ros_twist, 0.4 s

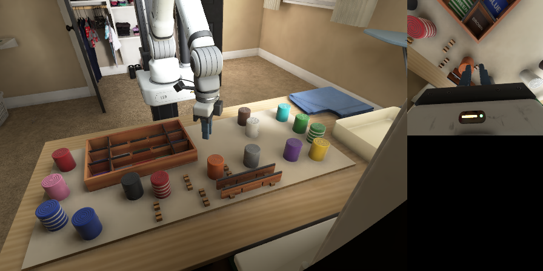R 592 12 155, 0 0 -100, -78 63 0, 18. Base. Camera 1115 -190 559, -76 27 -59, 36 93 -2

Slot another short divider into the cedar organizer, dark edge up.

twist: {linear: {x: 0.129, y: 0.084, z: -0.022}, angular: {x: 0.01, y: 0.02, z: 0.72}}
gripper: {position: 0.018}
cmd_vel: {linear: {x: 0.000, y: 0.000}, angular: {z: 0.000}}
